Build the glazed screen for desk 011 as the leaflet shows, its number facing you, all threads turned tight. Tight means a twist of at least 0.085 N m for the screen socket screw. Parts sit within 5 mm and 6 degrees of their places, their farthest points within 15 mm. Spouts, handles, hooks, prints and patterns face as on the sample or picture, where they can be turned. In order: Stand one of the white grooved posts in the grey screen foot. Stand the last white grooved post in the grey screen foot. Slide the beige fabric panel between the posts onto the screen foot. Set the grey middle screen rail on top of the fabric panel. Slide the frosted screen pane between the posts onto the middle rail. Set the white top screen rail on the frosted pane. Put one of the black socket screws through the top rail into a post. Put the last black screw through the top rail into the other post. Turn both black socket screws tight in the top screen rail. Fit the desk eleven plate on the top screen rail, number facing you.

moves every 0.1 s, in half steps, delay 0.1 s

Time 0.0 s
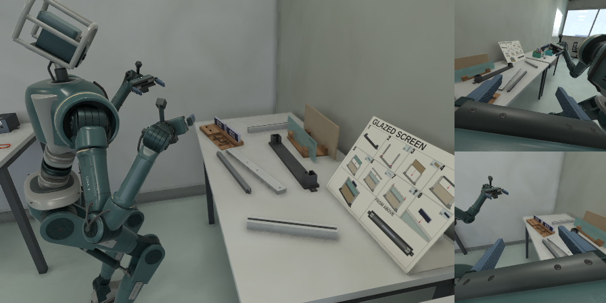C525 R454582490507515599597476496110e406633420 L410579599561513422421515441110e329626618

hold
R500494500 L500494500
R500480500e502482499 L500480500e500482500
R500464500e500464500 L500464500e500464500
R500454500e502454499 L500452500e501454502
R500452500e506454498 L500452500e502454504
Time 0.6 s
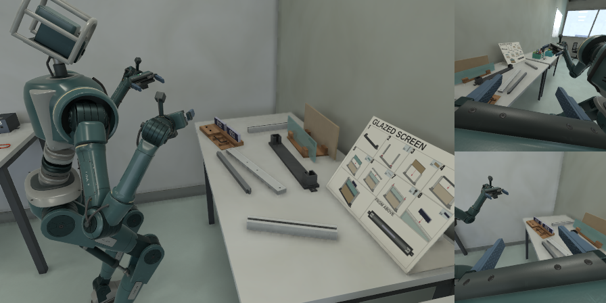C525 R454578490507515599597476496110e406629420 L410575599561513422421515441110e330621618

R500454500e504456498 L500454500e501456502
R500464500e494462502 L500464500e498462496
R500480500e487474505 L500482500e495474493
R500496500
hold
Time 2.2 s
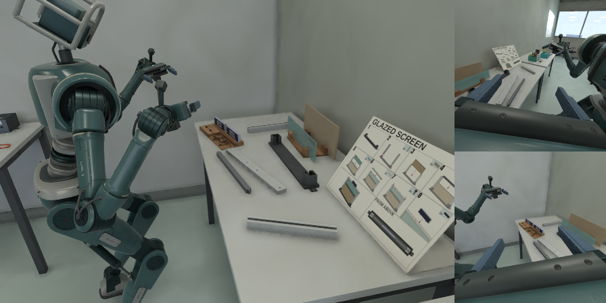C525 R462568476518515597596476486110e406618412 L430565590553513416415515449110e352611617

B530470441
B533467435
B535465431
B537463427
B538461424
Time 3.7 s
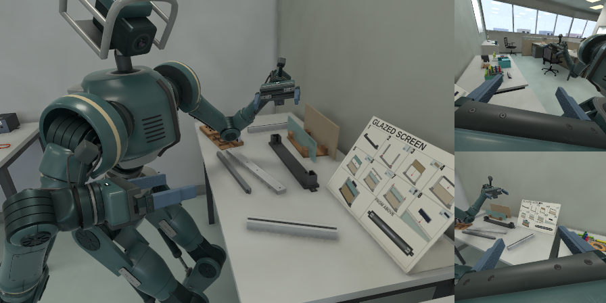C525 R474568361583515554556476420110e389618358 L535565462475513404405515527110e501611538

B529471444
B525475450
B522478456
B519482463
B516486470
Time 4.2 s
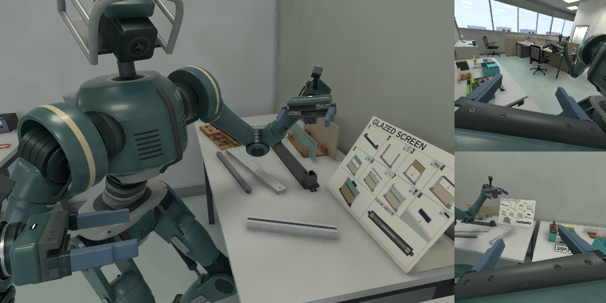C525 R461568333592515535538476411110e378618347 L542565419455513411413515546110e525611500

B511490478
B507493486
hold
hold
hold
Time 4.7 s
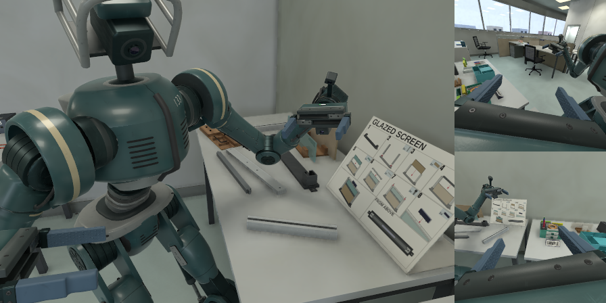C525 R456568324595515528531476408110e373618344 L542564404449513415416515553110e531611486

hold
hold
hold
hold
L510510504509506494460
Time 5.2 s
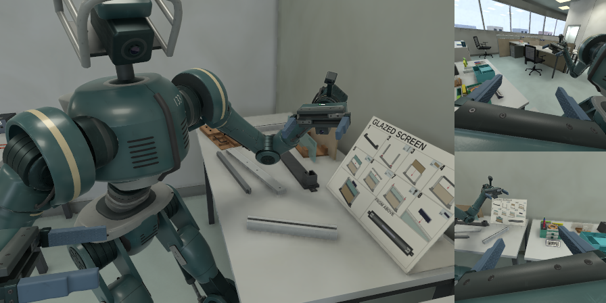C525 R456568324595515529531476408110e373618344 L542565405449513415416515552110e531611486

L523520510517512489460
L531526513522516485460
L535530516524518484460
L535532516524522484465
L535534518524524484500e539442501
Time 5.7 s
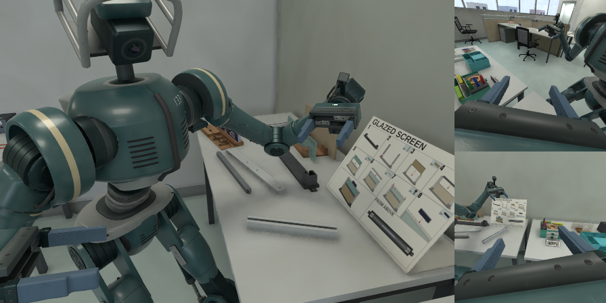C525 R456568324595515529531476408110e373618344 L549571408441533426426514566077e538603486

L534538519524524484500e536434514
L532542521524526484500e532438509
L528548521522528485500e527448498
L525552520521528487500e523456493
L522556521519530488500e521456489
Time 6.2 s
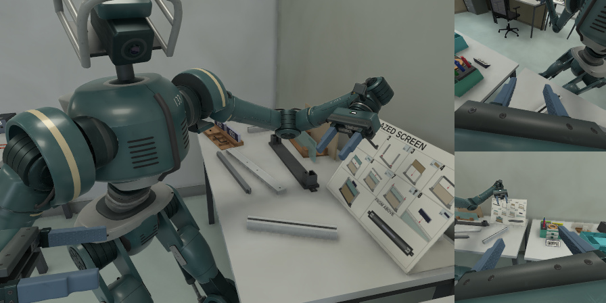C525 R456568324595515529531476408110e373618344 L558582413432555452447508584056e547588486

L520558522518534491500e519446494
L516562524517534493500e520438496
L512568525515534494500e520438490
L507574527513536495500e514450486
L496576528511538495500e511464480
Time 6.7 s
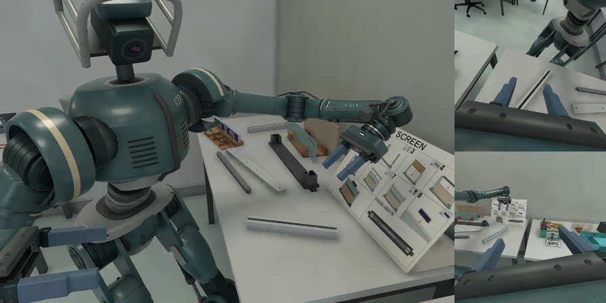C525 R456567324595515529531476408110e373618344 L562599420425565484476497597056e553573484

L476582527507540497500e505480487
L457584528503540497500e501500497
L439580525498536494500e495514515
L426574519493532494500e490518528
L424566516491526495500
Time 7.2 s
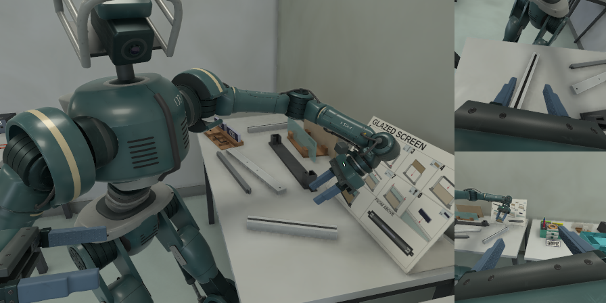C525 R456568324595515529531476408110e373618344 L552620427427568512511494599056e554569483

L432560513491522495500
L452554509492516497500
L471544503495508498500
L487526501
L496508502500500500500
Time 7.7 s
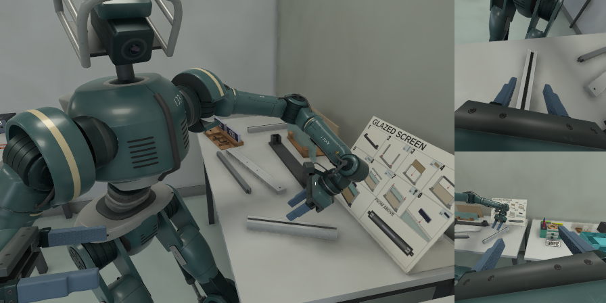C525 R456568324595515529531476408110e373618344 L539634430432571519526500596056e551575487

hold
hold
L497520497
L491542495500498500500
L490550497
L491544499
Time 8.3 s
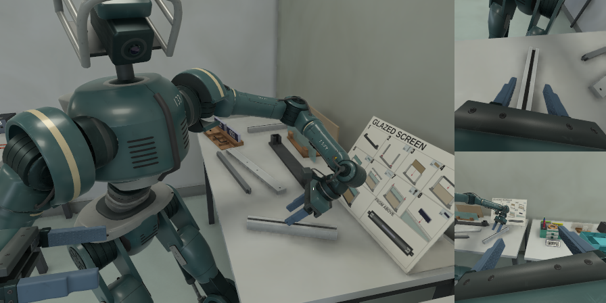C525 R456568324595515529531476408110e373618344 L537639429432571518526500597056e551577487

L492538501
L492532501
L494520502
hold
hold
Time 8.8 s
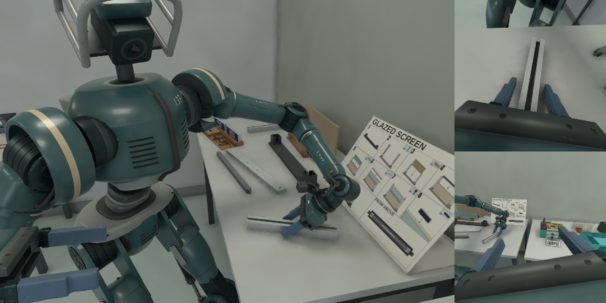C525 R456568324595515529531476408110e373618344 L535649430431571518526500597056e550581485

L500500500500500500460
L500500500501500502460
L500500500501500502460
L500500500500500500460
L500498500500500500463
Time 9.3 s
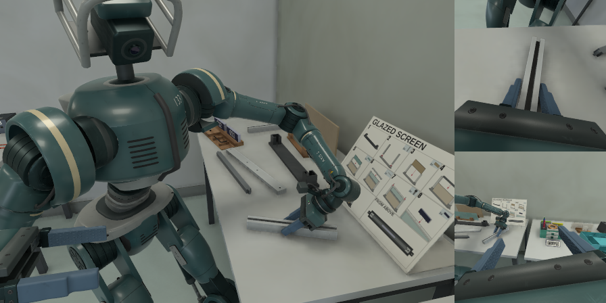C525 R456568324595515529531476408110e373618344 L535649430431570518526500597032e550581485

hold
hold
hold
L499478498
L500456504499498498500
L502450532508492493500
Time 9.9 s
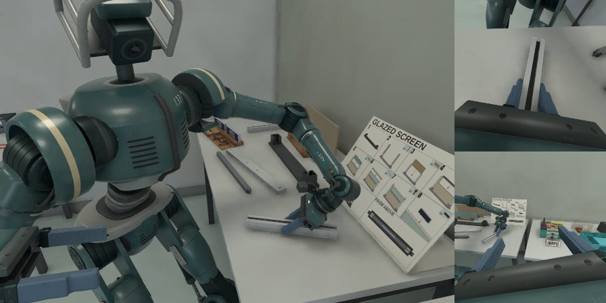C525 R456568324595515529531476408110e373618344 L535647430431570518526500597030e550581485

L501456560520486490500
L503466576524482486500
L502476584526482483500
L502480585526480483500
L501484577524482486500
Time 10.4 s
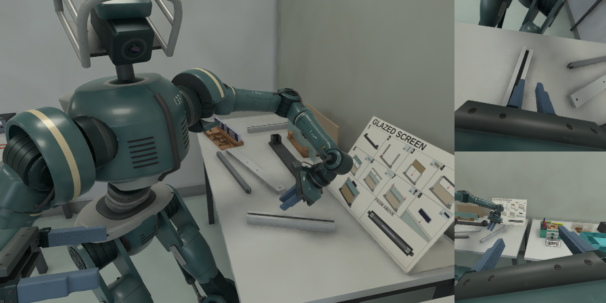C525 R456568324595515529531476408110e373618344 L535636445437575521512482598019e547572501

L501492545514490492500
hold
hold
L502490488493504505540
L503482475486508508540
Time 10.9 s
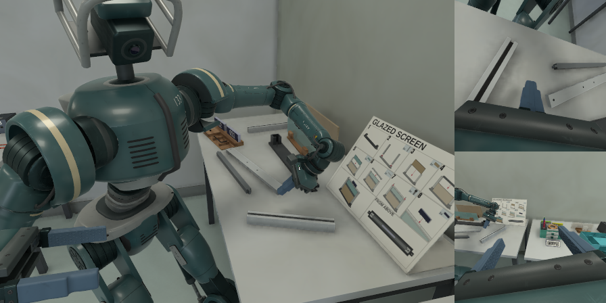C525 R456568324595515529531476408110e373618344 L536634455440577524502471596000e543568508

L508492451479514513540
L511508431474518515540
L513504426473518518534
L512494435478514515500
L510502455484510509500
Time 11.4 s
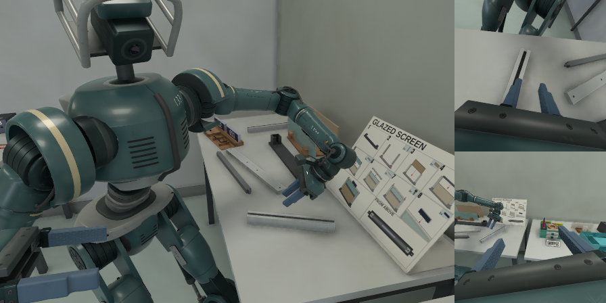C525 R456568324595515529531476408110e373618344 L538633444435574518515489598035e547572499

L505516476491506504500
L503516490
hold
hold
hold
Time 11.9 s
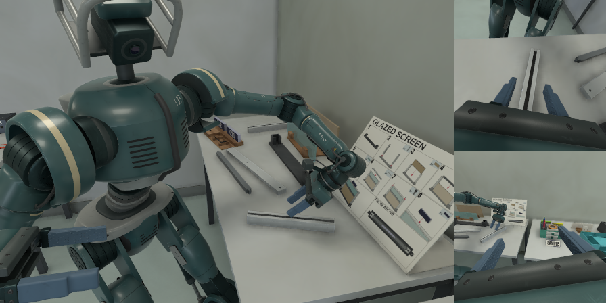C525 R456568324595515529531476408110e373618344 L539635435431571516522500598056e549575493

L487522505501500502500
L478542509
L476548510
L481544508
L486540503
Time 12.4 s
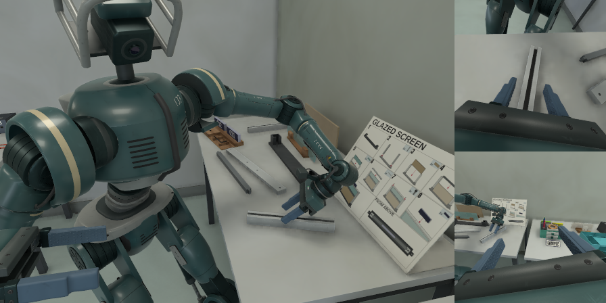C525 R456568324595515529531476408110e373618344 L535643437431570516522500598056e548578494

L490534502
L494520500
L498508501
hold
L500500500501500502460
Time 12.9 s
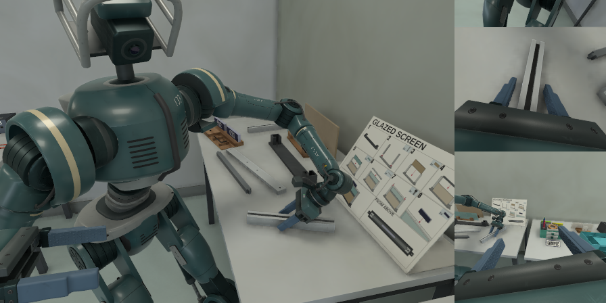C525 R456568324595515529531476408110e373618344 L533649437431570516522500598056e548580493

L500498500501500502460
L500500500500500500460
L500500500500500500460
L500500500500500500465
hold
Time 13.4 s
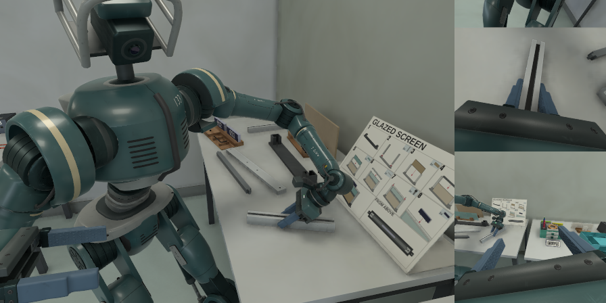C525 R456568324595515529531476408110e373618344 L533649437430570516522500598030e548580493

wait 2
L500476500
L500456506502500499500
L505452533510494494500
L508458562519488488500
L510466578524484486500
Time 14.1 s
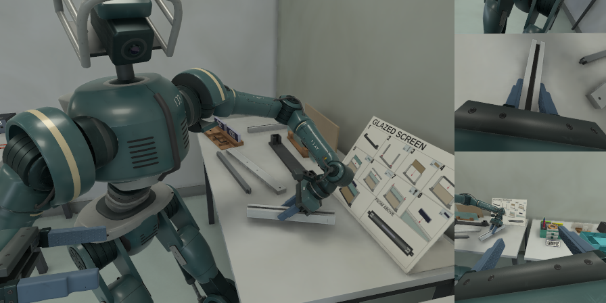C525 R456568324595515529531476408110e373618344 L534642440431571517520496598030e547577497

L511476584528482484500
L511482586528480484500
L511484586526480483500
L511484584526482483500
L512482583525482481500
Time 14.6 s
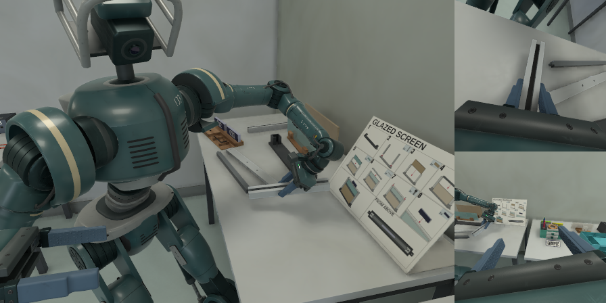C525 R456568324595515529531476408110e373618344 L537635463439576524501471596030e540567513

L512482582523482482500
L510484582523480482500
L511484584523480482500
L511480586523480482500
L511480586525480481500
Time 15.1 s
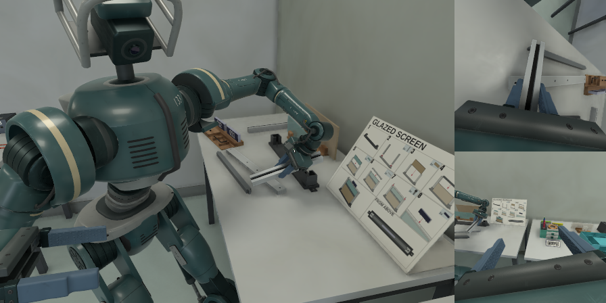C525 R456568324595515529531476408110e373618344 L539631483447579530480454587030e528559526

L512480588524480479500e452476535
L513478590522480480500e448478532
L511476591522480480500
L511476591521480478500
L513474590521480478500
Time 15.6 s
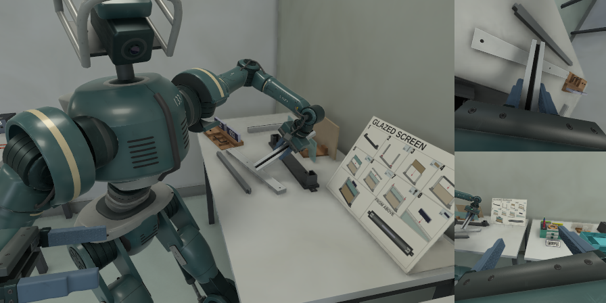C525 R456568324595515529531476408110e373618344 L543625509456581539453443567030e515552534

L513474590521480478500
L513474590521480478500e453482517
L512474588521480476500
L511472586521480476500
L510472582521480476500
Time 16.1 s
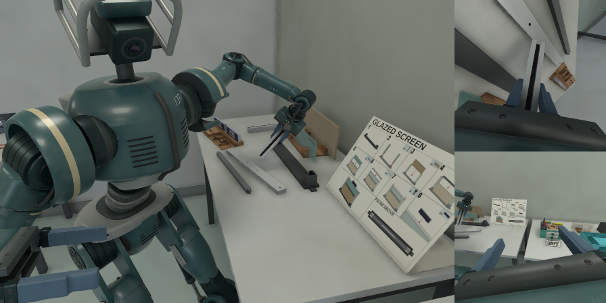C525 R456568324595515529531476408110e374618345 L546618534465581547430444544030e502546539

L511472580520480475500
L512474577520480475500e470494506
L511472575518480475500
L512472571517480474500
L511472569517480474500
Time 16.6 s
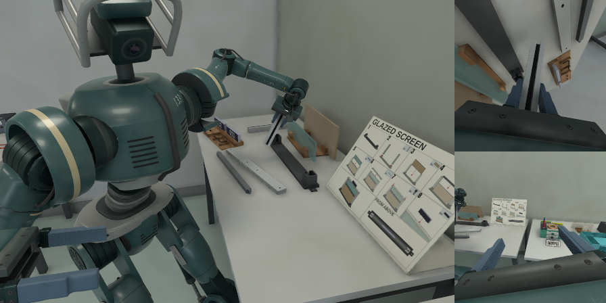C525 R456568324595515529531476408110e373618345 L549611553473579555413455522030e494543541

L511474565517482474500
L511474560517482474500e484500502
L511472558515480474500e488506503
L510474556515480474500e490504502
L509478555515482472500e490502502
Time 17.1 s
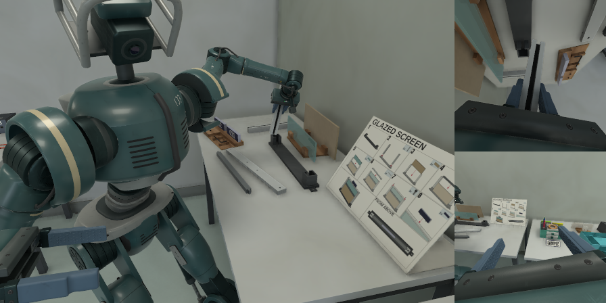C525 R456568324595515529531476408110e373618344 L552604571482575563403477500030e489542541

L510484550514486475500e490504502
L507498538510490481500
L505508524506492489500
L503508512504496494500
hold
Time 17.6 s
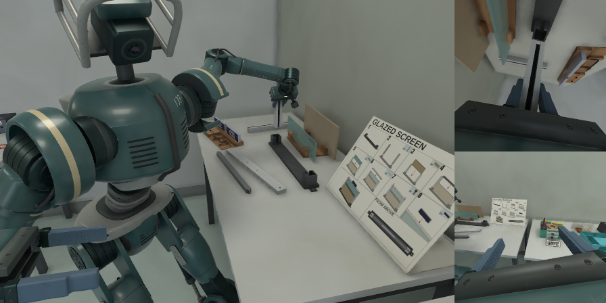C525 R456568324595515529531476408110e373618344 L554601585488571569401499483030e488543542

hold
hold
L500516500
L500532500
L502538499
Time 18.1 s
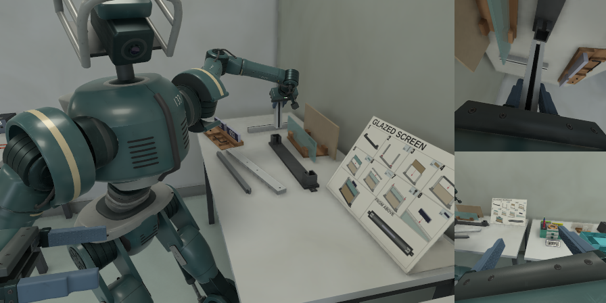C525 R456568324595515529531476408110e373618344 L554603585488571570401500483030e488543542

L500532500
L500518500
hold
L499500498
hold
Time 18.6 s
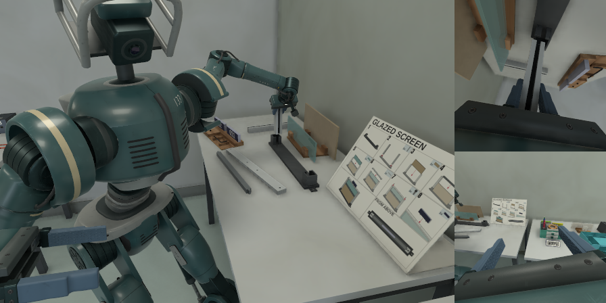C525 R456568324595515529531476408110e373618344 L554609585489571570401500483030e490544541

hold
L494502502
L489506505499498503500
L491510504
L496510500
L499506498
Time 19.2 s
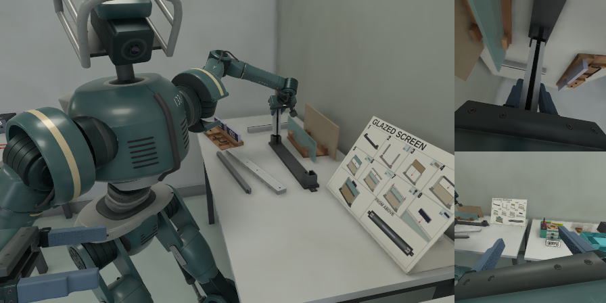C525 R456568324595515529531476408110e373618344 L553610586487571569402499482030e490544542

hold
hold
L502506499
L502510499503500501500e503510501
L502512499
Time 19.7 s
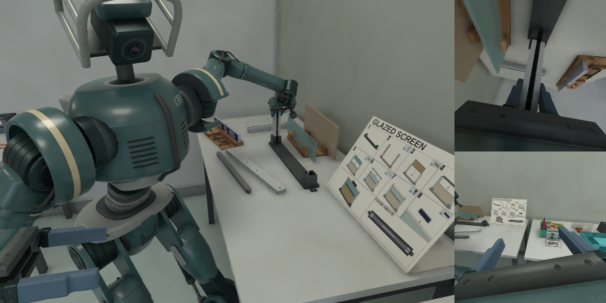C525 R456568324595515529531476408110e373618344 L553612586487571569402499483030e490544541

L500512500
L500510500
hold
hold
L501520502
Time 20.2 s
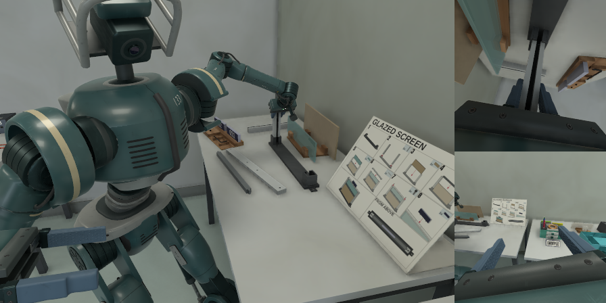C525 R456568324595515529531476408110e373618344 L553614585487570571402499482030e491546542

L501532502
L500538500
L501544502
L501542502
L501538502
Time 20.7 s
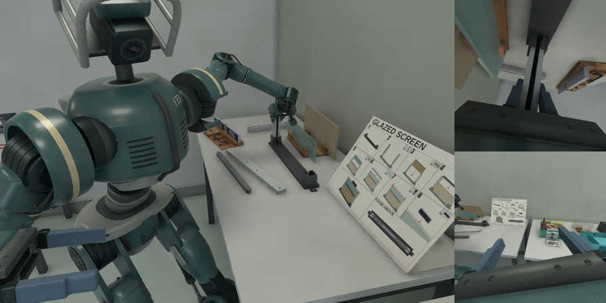C525 R456568324595515529531476408110e373618344 L553619585487569571402499482030e493547541

L501538502
L501536502
hold
hold
hold
L501530502
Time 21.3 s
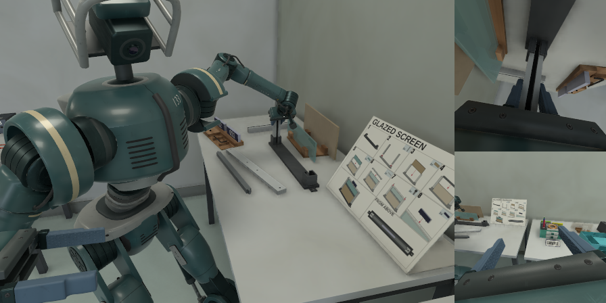C525 R455568324595514529531476408110e373618344 L553622585487569571402499482030e496547541

L501534502
hold
hold
L501520502e496508502
L501508502
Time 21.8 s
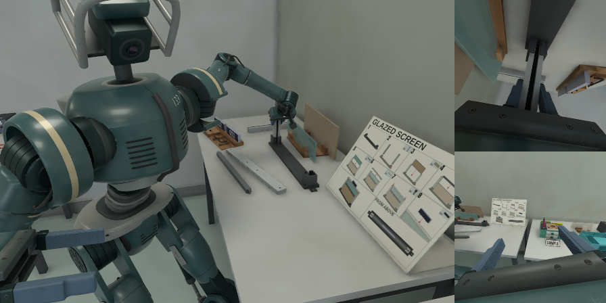C525 R455568323595514529531476408110e373618345 L553622585487569571402499482030e496548541

L501506502
hold
hold
hold
L501504502497500499500
L501502502496500500516
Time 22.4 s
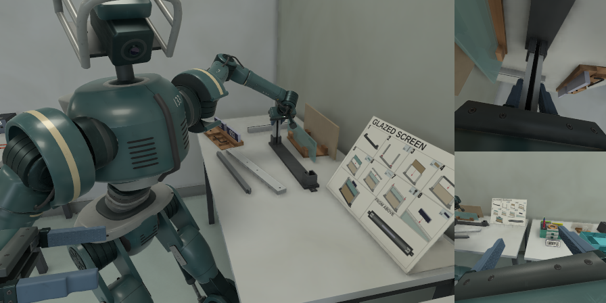C525 R456568324595515529531476408110e373618344 L553623586487570571402499482030e495548541

hold
hold
hold
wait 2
L499498498
L503484486
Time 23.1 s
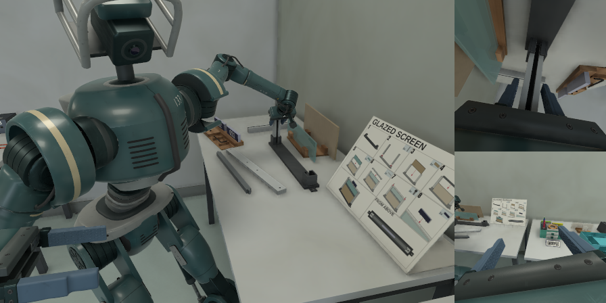C525 R456568324595515529531476408110e373618344 L553623586487571569402499482046e494548541

L504470472502500499510
L503468464501502502500
L498472464498504505500
L492484464491506510500
L482498462486510514500e484496502
